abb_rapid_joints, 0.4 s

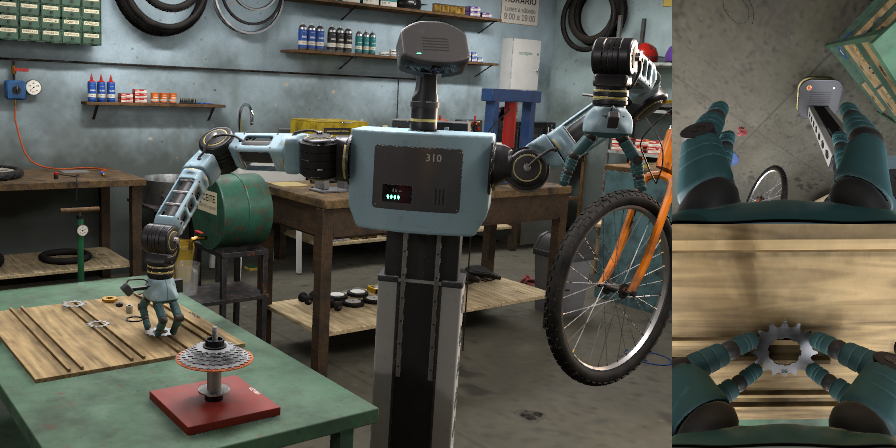R joints 82 107 -120 101 -96 53 -54, 248 -553 16, 0 0 -100, -66 -75 0, 45, tips 19 -31 115, 19 31 115, -19 31 115, -19 -31 115. L joints 11 128 10 107 133 -98 110, 352 369 444, 0 0 -100, 0 -100 0, 112, tips 19 66 131, 19 -66 131, -19 -66 131, -19 66 131. Torso joints 719. Base. Camera 1851 228 595, -96 -23 -17, -24 97 4
T_ROB_R: MoveAbsJ [82.1,107.3,-119.7,101.3,-95.7,53.2,-53.5], vmax, fine, tool0;
T_ROB_R: g_MoveTo 45.3;
T_ROB_R: Set_thumb [18.6,-30.7,115.0];
T_ROB_R: Set_index [18.6,30.7,115.1];
T_ROB_R: Set_middle [-18.6,30.7,115.1];
T_ROB_R: Set_ring [-18.6,-30.9,114.9];
T_ROB_L: MoveAbsJ [11.2,127.7,10.5,106.6,132.7,-98.4,109.7], vmax, fine, tool0;
T_ROB_L: g_MoveTo 111.7;
T_ROB_L: Set_thumb [18.6,66.1,131.1];
T_ROB_L: Set_index [18.6,-66.1,131.0];
T_ROB_L: Set_middle [-18.6,-66.1,131.0];
T_ROB_L: Set_ring [-18.6,66.1,131.1];
Set_torso [719.2];
Set_base [0.0,0.0,0.0];

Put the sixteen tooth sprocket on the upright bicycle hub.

T_ROB_R: MoveAbsJ [83.9,110.2,-117.6,103.6,-96.4,57.3,-54.0], vmax, fine, tool0;
T_ROB_R: g_MoveTo 30.1;
T_ROB_R: Set_thumb [18.6,-27.4,114.2];
T_ROB_R: Set_index [18.6,25.0,113.7];
T_ROB_R: Set_middle [-18.6,24.0,113.7];
T_ROB_R: Set_ring [-18.6,-23.6,113.4];
T_ROB_L: MoveAbsJ [11.1,127.8,10.6,106.5,132.8,-98.5,109.6], vmax, fine, tool0;
Set_torso [718.3];
Set_base [0.1,0.0,0.0];
